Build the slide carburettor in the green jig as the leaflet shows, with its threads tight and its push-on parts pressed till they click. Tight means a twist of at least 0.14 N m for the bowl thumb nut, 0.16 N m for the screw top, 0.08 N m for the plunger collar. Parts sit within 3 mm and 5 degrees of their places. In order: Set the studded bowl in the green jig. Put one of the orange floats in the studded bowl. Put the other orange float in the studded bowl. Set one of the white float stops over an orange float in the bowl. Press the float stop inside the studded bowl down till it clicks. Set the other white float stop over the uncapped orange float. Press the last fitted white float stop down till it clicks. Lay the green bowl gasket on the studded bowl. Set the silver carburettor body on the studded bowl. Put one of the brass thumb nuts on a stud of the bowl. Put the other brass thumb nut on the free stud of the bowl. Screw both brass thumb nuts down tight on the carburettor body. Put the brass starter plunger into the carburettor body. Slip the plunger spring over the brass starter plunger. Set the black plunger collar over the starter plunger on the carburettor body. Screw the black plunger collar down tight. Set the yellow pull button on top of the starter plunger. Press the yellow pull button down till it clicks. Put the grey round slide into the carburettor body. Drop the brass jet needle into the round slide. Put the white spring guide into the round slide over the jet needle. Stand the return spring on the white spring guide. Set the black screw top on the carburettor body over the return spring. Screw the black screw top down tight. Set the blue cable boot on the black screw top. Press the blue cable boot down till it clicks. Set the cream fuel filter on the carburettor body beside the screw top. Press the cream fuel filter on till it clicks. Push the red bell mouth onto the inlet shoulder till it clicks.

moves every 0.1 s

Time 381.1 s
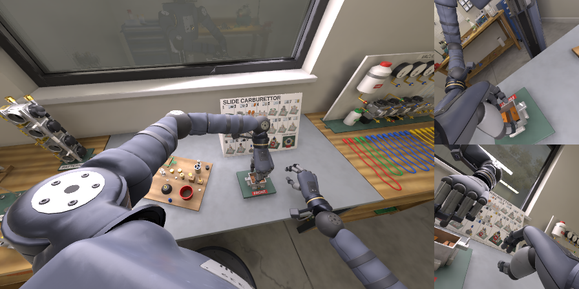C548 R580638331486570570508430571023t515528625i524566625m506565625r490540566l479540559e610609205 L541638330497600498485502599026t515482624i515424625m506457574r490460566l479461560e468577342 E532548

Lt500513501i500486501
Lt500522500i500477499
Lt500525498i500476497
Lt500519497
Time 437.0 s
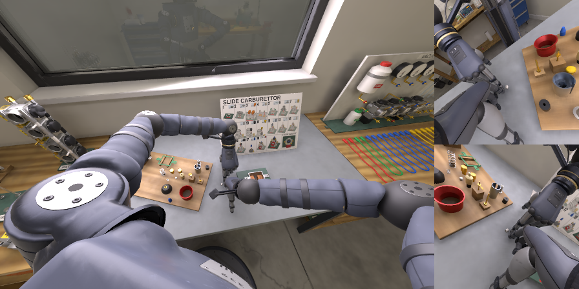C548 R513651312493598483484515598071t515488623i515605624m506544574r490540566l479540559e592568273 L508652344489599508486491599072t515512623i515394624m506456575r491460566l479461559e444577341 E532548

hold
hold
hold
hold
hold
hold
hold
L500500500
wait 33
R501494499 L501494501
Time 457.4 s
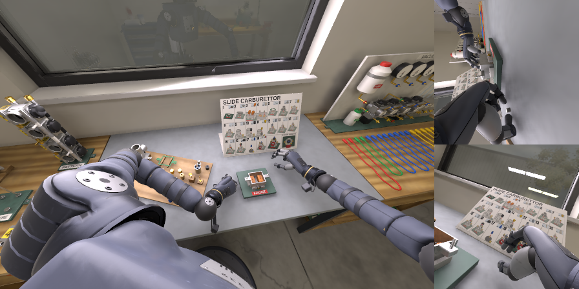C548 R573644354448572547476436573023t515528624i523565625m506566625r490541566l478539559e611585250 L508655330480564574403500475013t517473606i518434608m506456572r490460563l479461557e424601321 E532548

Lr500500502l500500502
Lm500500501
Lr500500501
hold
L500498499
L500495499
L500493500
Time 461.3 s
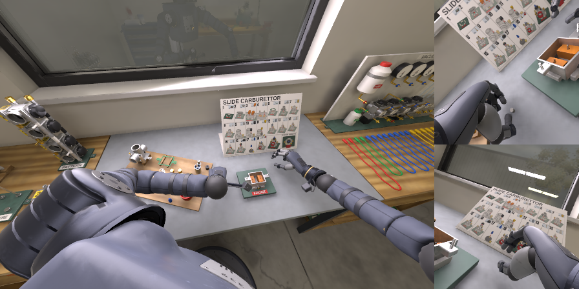C548 R573645354448572547476436573023t515528624i523565625m506566625r490541566l478539559e611585250 L506653328500600504494504400012t517472606i518434607m506456574r490460566l479461560e423612309 E532548

L504512501t500497499i500503499m499500500r500499500l501500500
L502511500t500492498i501507498m500500498r500500498l501500498
Lt499503502i499497502m500500501r500500501l500500501
hold
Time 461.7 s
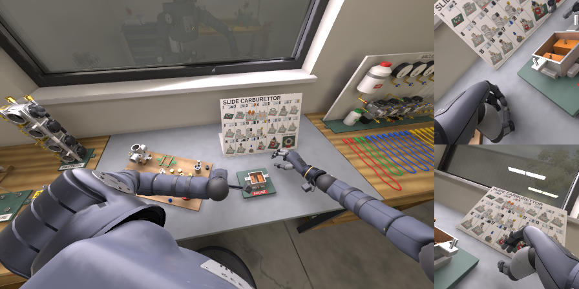C548 R573645354448572547476436573023t515528624i523565625m506566625r490541566l478539559e611585250 L507657329500600504494504400003t518466605i518440606m506457573r490460565l479461558e424613308 E532548

L499500500t500505502i499496502
Lr500500501
Lt500496500i500504500
Lt500495500i501505500
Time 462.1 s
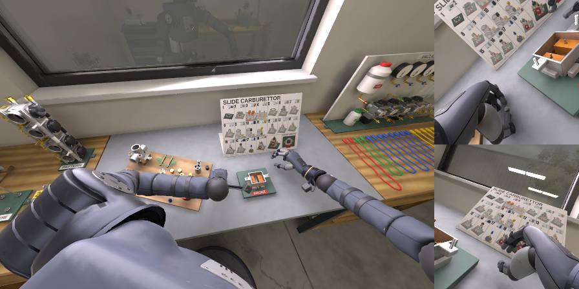C548 R573645354448572547476436573023t515528624i523565625m506566625r490541566l478539559e611585250 L507657329500600504494504400007t517469607i518437608m506457574r490460566l478461560e424613308 E532548

Li501505500
Li500505500
Lt500499500i500505500
Lt500499500i500505500
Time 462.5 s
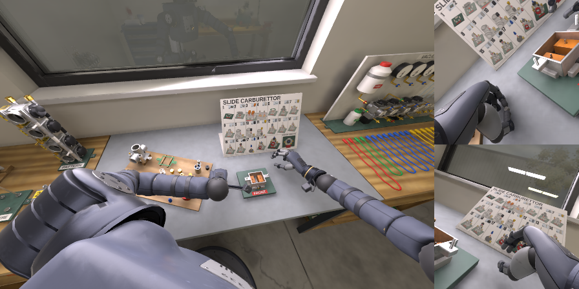C548 R573645354448572547476436573023t515528624i523565625m506566625r490541566l478539559e611585250 L507657329500600504494504400001t517465607i518442608m506457574r490460566l478461560e424613308 E532548

Lt500498500i501505500
Lt500500499i500501499
Li500501498m500500498r500500498l501500498
Lt501497498i501503498m500500497r500500497
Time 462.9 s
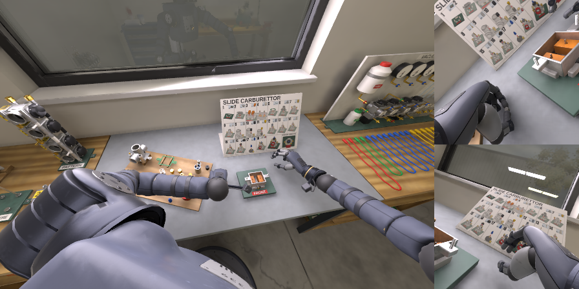C548 R573645354448572547476436573023t515528624i523565625m506566625r490541566l478539559e611585250 L507657329500600504494504400000t517466606i519444608m506456573r490460565l479461559e424613308 E532548

Lm500500497l501500497
Li500503500m500500497r500500497
Lm500500497l500500498
L500498500r500499498l500499498
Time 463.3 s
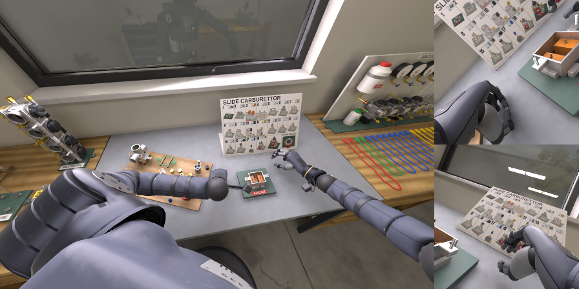C548 R573645354448572547476436573023t515528624i523565625m506566625r490541566l478539559e611585250 L507657329500600504494504400000t518465606i519445608m506456569r490460562l479460556e424613308 E532548

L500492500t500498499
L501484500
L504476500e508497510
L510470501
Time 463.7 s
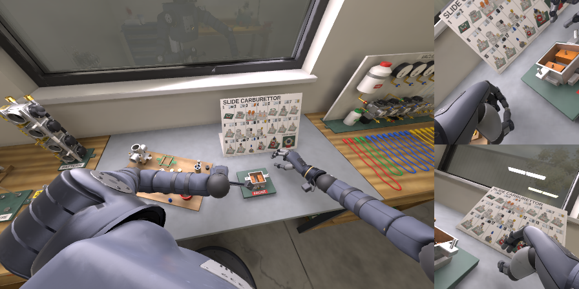C548 R573644354448572547476436573023t515528624i523565625m506566625r490541566l478539559e611584250 L508649329500600504494504400000t518465606i519445609m507456568r490459561l479460555e425612310 E532548

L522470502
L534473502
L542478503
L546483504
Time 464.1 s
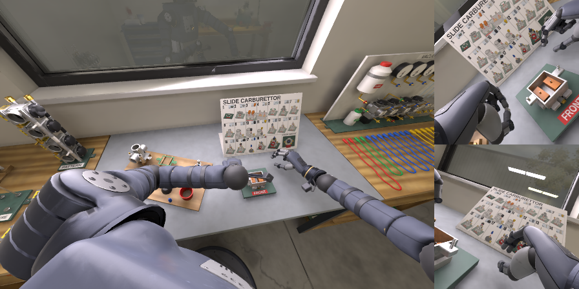C548 R573644354448572547476436573023t515528624i523565625m506566625r490541566l478539559e611584250 L523639330500600504494504400000t518464606i519446608m507456568r490459561l479460555e441615314 E532548

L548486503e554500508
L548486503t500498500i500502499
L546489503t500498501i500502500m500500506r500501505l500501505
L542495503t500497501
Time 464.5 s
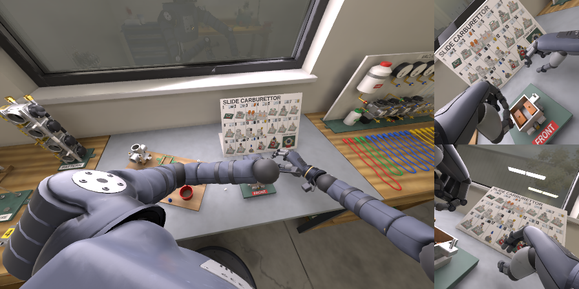C548 R573644354448572547476436573023t515528624i523565625m506566625r490541566l478539559e611584250 L543634331500600504494504400000t518462606i519448608m507457571r490460564l479460557e464614316 E532548

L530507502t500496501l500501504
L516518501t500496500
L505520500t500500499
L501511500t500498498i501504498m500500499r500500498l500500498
